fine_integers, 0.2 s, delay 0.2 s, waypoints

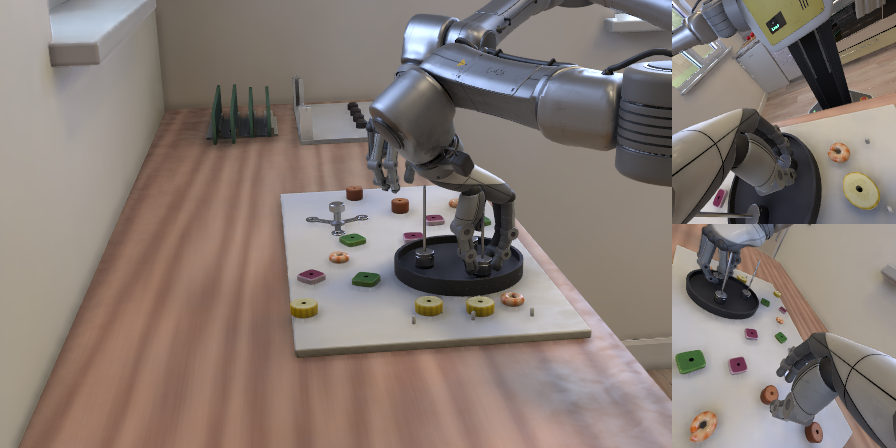R 623 -309 66, 1 0 -100, 70 71 0, 35, tips 14 25 134, 26 76 135, 7 76 135, -11 43 71. L 564 -1 42, 2 -1 -100, 86 51 1, 16, tips 16 -35 134, 26 -67 135, 7 -67 135, -11 -47 60. Base. Camera 824 1085 473, -7 -94 -32, -100 8 -3
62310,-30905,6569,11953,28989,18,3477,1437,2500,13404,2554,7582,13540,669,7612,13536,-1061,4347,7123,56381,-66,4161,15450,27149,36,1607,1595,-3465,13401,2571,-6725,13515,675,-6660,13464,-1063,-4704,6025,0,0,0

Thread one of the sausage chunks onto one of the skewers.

62318,-30893,6632,11860,29039,-22,3503,1435,2504,13405,2556,7527,13545,742,7630,13523,-1060,4353,7039,56297,-197,4160,20816,23507,65,157,1592,-3549,13403,2568,-6807,13512,675,-6652,13563,-1063,-4712,6027,-5,-8,-6
